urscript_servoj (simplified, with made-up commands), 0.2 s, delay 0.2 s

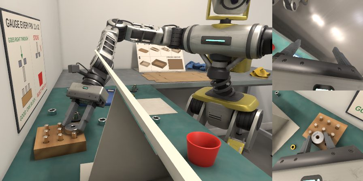R joints 98 32 -120 81 -114 28 49, 649 -138 850, 65 26 -71, 37 -93 0, 42. L joints 38 106 -31 112 105 -92 13, 303 463 960, 0 0 -100, 0 100 0, 110. Torso joints 331. Base. Camera 882 324 1096, -69 -67 -28, -70 71 3
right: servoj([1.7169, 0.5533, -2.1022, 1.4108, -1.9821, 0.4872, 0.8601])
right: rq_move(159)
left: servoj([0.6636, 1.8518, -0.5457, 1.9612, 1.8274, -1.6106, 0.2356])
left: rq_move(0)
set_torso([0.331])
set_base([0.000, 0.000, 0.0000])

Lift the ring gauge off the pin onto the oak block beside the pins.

right: servoj([1.7097, 0.5537, -2.1005, 1.4091, -1.9928, 0.4839, 0.8661])
right: rq_move(182)
left: servoj([0.6641, 1.8524, -0.5471, 1.9616, 1.8275, -1.6097, 0.2353])
